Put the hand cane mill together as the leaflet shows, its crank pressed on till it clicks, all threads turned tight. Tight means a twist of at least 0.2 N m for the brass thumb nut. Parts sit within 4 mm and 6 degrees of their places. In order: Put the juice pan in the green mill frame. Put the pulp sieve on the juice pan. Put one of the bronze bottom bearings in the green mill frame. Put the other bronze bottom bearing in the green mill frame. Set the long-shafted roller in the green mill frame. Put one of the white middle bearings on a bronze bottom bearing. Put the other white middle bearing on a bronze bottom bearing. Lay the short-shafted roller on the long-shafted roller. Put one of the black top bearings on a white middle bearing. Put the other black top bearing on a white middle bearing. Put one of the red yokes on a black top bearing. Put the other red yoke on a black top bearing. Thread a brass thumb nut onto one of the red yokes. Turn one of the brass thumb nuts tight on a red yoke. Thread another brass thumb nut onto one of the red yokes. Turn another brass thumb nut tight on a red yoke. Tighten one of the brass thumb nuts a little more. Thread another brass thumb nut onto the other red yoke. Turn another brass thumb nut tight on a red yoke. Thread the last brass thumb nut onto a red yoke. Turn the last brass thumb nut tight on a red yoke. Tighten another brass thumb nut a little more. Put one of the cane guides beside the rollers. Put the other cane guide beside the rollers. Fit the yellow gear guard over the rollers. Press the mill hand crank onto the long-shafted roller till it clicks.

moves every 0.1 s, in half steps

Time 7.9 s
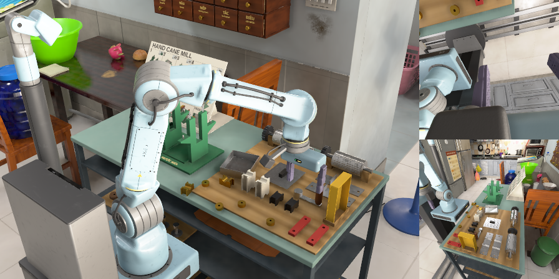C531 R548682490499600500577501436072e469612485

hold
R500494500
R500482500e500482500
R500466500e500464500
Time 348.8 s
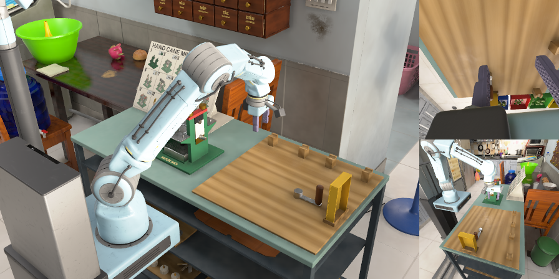C531 R536697578499600499560501580057e497614515

R576500421500568500500
R573500425500566500500
R573500427498566500500
R575500423498568500500e514512476
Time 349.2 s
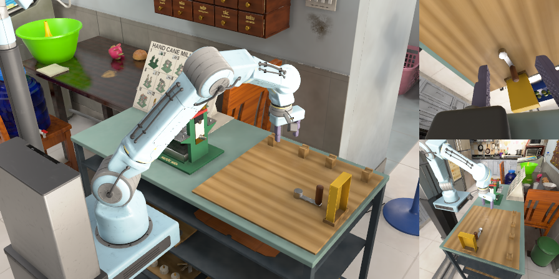C531 R552697561499600499592501540057e498614510

R575500423500568498500e518516475
R575502423500566500500
R573500425500566500500
R575500423500568500500
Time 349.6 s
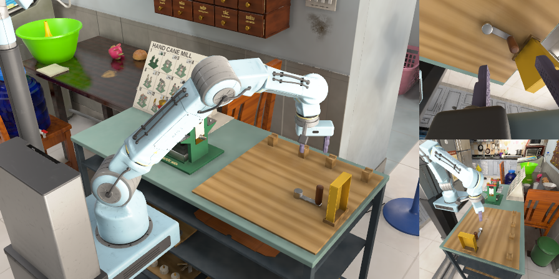C531 R568697544499600500599501489057e502618505

R573502423498568500500
R573502427498566500500
R570504428500562500500
R554510444500548500500
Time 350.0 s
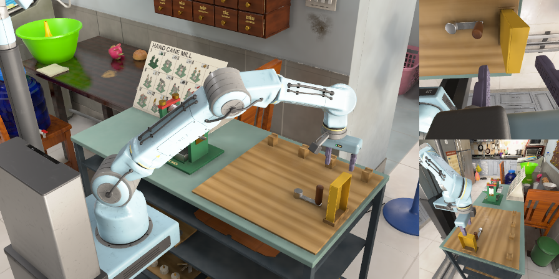C531 R582697530499600500586501448057e508625503

R534514465498532500500
R517510484498518498500
hold
R500500500500500500500
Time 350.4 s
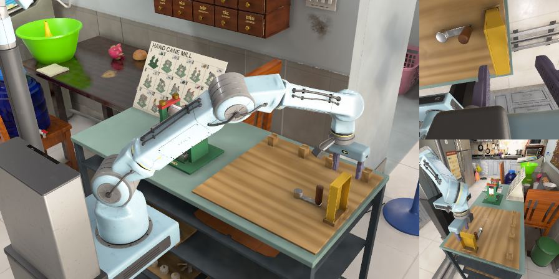C531 R586699525499600499576500435057e511628503

hold
hold
R500500500500500500478
hold
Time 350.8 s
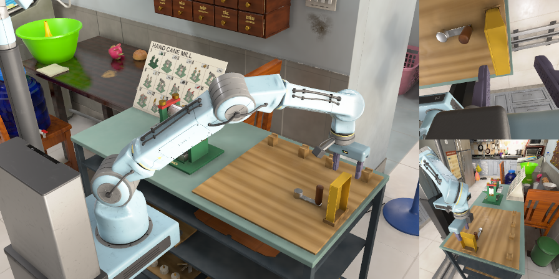C531 R587699525499600499576500435052e511628503

hold
hold
R500502500
R500516500e506508491
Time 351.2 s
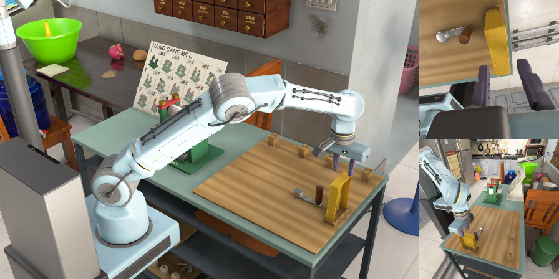C531 R587700525499600499576500435035e511628503

R500530500
R500536498
R500530500
R502524498
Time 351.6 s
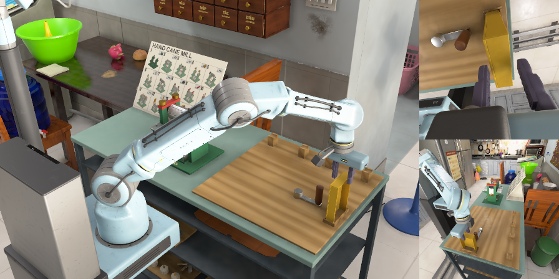C531 R587707525499600499576500435035e513631501

R503516496
hold
R500500500
hold
hold
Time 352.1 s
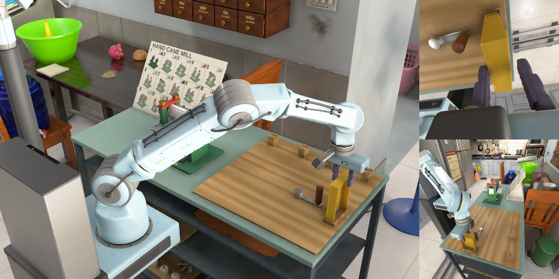C531 R587708525499600499576500435035e514632501

R500500500500500502465
hold
hold
hold
